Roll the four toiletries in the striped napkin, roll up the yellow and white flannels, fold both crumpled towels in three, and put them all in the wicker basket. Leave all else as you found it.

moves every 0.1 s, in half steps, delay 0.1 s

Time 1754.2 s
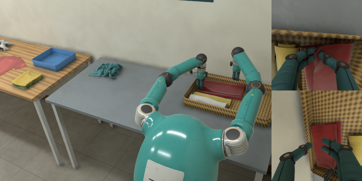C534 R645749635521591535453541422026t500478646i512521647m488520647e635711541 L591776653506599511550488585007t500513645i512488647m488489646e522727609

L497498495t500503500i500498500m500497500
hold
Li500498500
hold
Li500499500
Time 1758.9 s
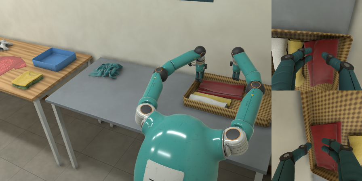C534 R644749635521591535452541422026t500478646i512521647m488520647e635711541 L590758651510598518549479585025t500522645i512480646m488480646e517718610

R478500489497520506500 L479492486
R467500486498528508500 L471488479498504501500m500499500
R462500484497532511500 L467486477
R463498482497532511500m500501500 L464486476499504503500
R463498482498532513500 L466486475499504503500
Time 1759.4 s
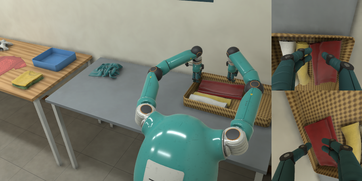C534 R636749631522594528432535436026t500478646i512521647m488521647e633710542 L582755646510598518552480583025t500522645i512480646m488479647e507717612

R463498482498532513500 L467486477496506502500
R464500483497532511500 L467488477
R462500484497532511500 L467488477498504501500t500501500i500499500
R461500482497532511500 L466486475499504503500
R463500482497534511500 L466486475497504504500
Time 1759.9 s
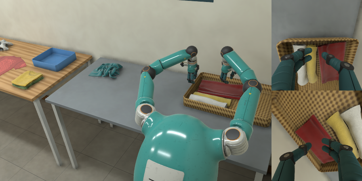C534 R626749626519596520412526459027t500478646i512521647m488521647e631709543 L573751639509598516555481581026t500522645i512479646m488479647e498715613

R465500482497534511500 L466486475496504502500
R464500483497532511500e488490504 L465488478498504501500
R461500482495532512500 L467486477498504501500
R463500482498532513500 L467486477499504503500m500499500
R465500482498532513500 L467486477499504503500
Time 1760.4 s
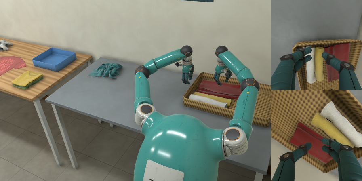C534 R616749621514598512402516488027t500478646i512521647m488521647e628708544 L564747633508599515559483579027t500523645i512479646m488479647e489714613

R465500482497532511500 L466486475496506502500
R462500484497532511500 L466486475
R463498482497532511500 L466488475498504501500
R464500481497532511500 L467488477499504503500e468486492
R465500482497532511500 L467486477497504504500i500499500e466472487
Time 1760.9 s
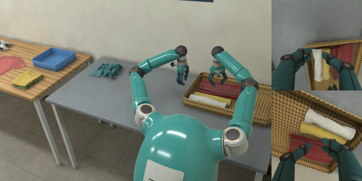C534 R606749616508599507402506518027t500478646i512521647m488521647e628708544 L554744626508599513562485577027t500523645i512479646m488478647e480712612

R469500485497528511500 L471486479498504501500
R475500488498522508500 L478490485498504501500
R487500493498514505500 L488496491
R495500498 L495498496
R499500498
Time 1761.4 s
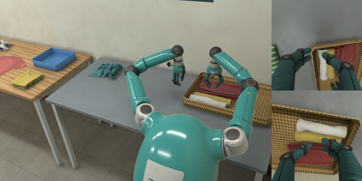C534 R600748614502600504406501535027t500478646i512521647m488521647e628708544 L549742623507599512564486575028t500523645i512478646m488478647e475709610

hold
hold
hold
B500502500
B500504500
B500505500
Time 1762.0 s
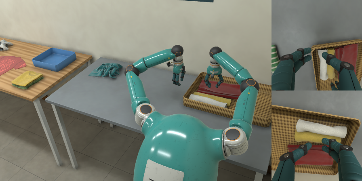C534 R600748614502600504406501534027t500478646i512521647m488521647e628708544 L549742623507599512564487576028t500523645i512478646m488478647e474709610

B500507500
B500509500
B500511500
B500512500
B499514500
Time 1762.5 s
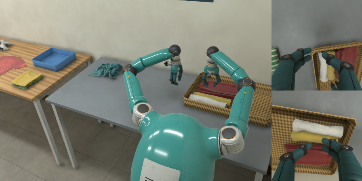C534 R595748616502600504406501534027t500478646i512521647m488521647e623708547 L544742626507599512564486576028t500523645i512478646m488478647e470709613

B499516500
B500517499
B500519499
B500520500
B500522500
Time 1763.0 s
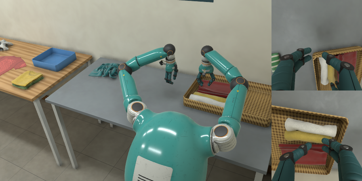C534 R587748621502600504406501535027t500478646i512521647m488521647e615708551 L536742630507599512564487575028t500523645i512478646m488478647e462709618

B500524500
B499525500
B499526500
R500500500 B499527499
B500529499
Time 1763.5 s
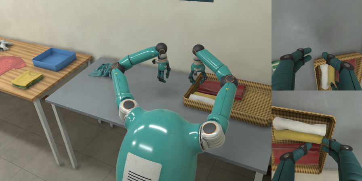C534 R575748627502600504406501535027t500478646i512521647m488521647e603708558 L524742637507599512564486575028t500523645i512478646m488478647e450709624

B500531500
B500532500
B499532500
B499533499
B499535499
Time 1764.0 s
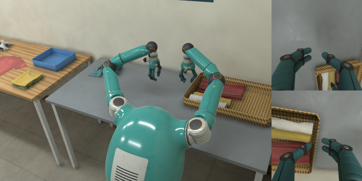C534 R561748636502600504406501535027t500478646i512521647m488521647e588708566 L510742645507599512564486575028t500523645i512478646m488478647e435709633

B500536500
B500536500
B499537500
B499538499
B499539499
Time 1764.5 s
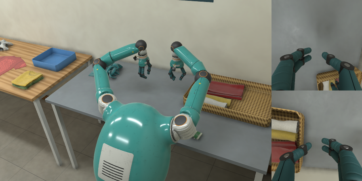C534 R543748645502600504406501535027t500478646i512521647m488521647e571708576 L492742655507599512565486575028t500523645i512478646m488478647e418709643

B500539500
B500540500
B499540500
B499540499
B499541499
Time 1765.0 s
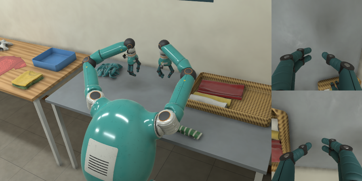C534 R525748656502600504406501535027t500478646i512521647m488521647e552708586 L474742666507599512565486575028t500523645i512478646m488478647e399709653

B499542499
B499542500
B500541500
B500541500
B499541499
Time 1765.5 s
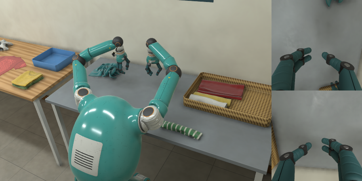C534 R506748667502600504406501535027t500478646i512521647m488521647e533708597 L455742677507599512565486575028t500523645i512478646m488478647e380709665

B499541499
B499541500
B499541500
B500540499
B500540499
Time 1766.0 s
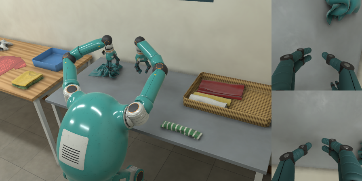C534 R487748678502600504406501535027t500478646i512521647m488521647e514708608 L436742688507599512565486575028t500523645i512478646m488478647e361709676

B499539500
B499539500
B499538500
B500537499
B500536499
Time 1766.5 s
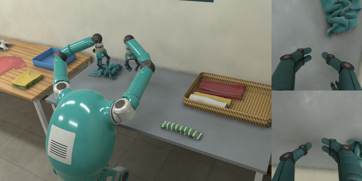C534 R467748689502600504407501536027t500478646i512521647m488521647e496708618 L416742699507599512565486575028t500523645i512478646m488478647e343709686

B500536500
B499535500
B499533500
B499532499
B500531499
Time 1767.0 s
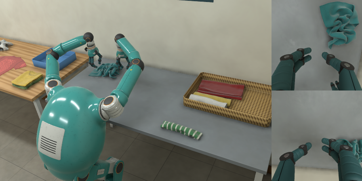C534 R453748697502600504407501536027t500478646i512521647m488521647e480708627 L402742707507599512565486575028t500523645i512478646m488478647e327709695

B500530500
B499529500
B499528500
B500527499
B500525500
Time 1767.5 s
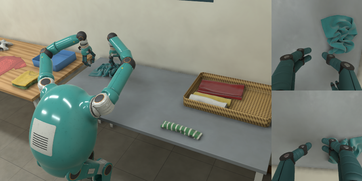C534 R440748705502600504407501536027t500478646i512521647m488521647e467708635 L389742715507599512565486575028t500523645i512478646m488478647e314709703

B500523500
B499522500
B499520499
B500519500
B500517500
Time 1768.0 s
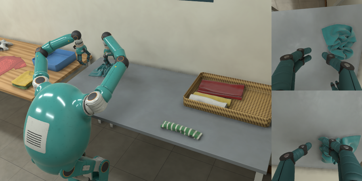C534 R430748710502600504407501536027t500478646i512521647m488521647e457708641 L379742720507599512565486574028t500523645i512478646m488478647e304709709

B500515500
B500514500
B500512500
B500511500
B500509500
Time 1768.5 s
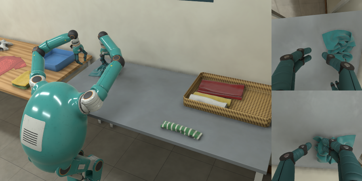C534 R424748714502600504407501536027t500478646i512521647m488521647e450708644 L373742724507599512565486575028t500523645i512478646m488478647e298709713

B499507500
B499505500
B500503499
hold
B500501500
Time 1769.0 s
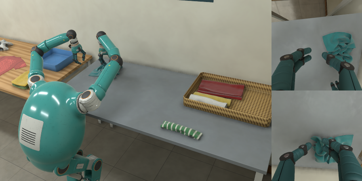C534 R422748715502600504407501536027t500478646i512521647m488521647e448708645 L371742725507599512565486574028t500523645i512478646m488478647e296709714

hold
B500502500
B500503500
B500504500
B500505500
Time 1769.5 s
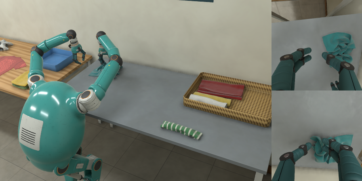C534 R421749716502600504407501536027t500478646i512521647m488521647e447708646 L370742726507599512565487574028t500523645i512478646m488478647e295709715

B500506500
B500507500
B500507500
B500508500
B500508500
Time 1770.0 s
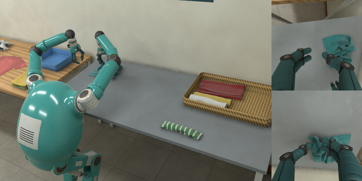C534 R417748718502600504407501536027t500478646i512521647m488521647e444708648 L367742728507599512565487574028t500523645i512478646m488478647e292709717

B500509500
B500509500
B500510500
B499510500
B499511500
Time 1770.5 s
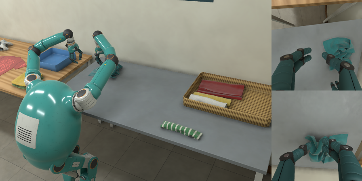C534 R413749720502600504407501536027t500478646i512521647m488521647e440708650 L362742730507599512565487574028t500523645i512478646m488478647e288709719

B500511500
B500511499
B500511499
B500511500
B500510500
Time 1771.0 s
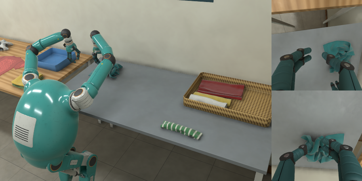C534 R408748723502600504407501536027t500478646i512521647m488521647e435708653 L357742733507599512566486574028t500523645i512478646m488478647e283709722

B500510500
B500510500
B500510500
B500509500
B500509500
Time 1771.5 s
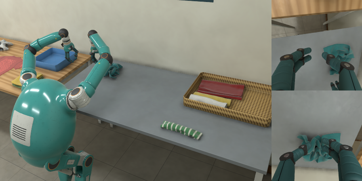C534 R403748726502600504407501536027t500478646i512521647m488521647e430708656 L353742736507599512566486574028t500523645i512478646m488478647e278709725

B499508500
B499508500
B500507500
B500506500
B500505500
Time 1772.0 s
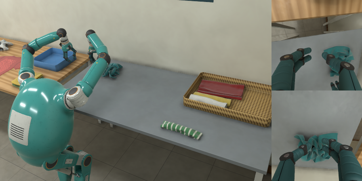C534 R400748728502600504407501536027t500478646i512521647m488521647e427708658 L349742738507599512566486574028t500523645i512478646m488478647e275709727

B500504500
B500503500
B500502500
hold
hold
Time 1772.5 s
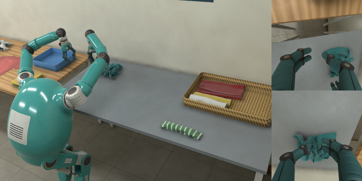C534 R399748729502600504407501536027t500478646i512521647m488521647e425708659 L348742739507599512566486574028t500523645i512478646m488478647e273709728

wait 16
R491512509
R478526519498500501500
R464542531
R457552539498500501500
R455556543496500502500
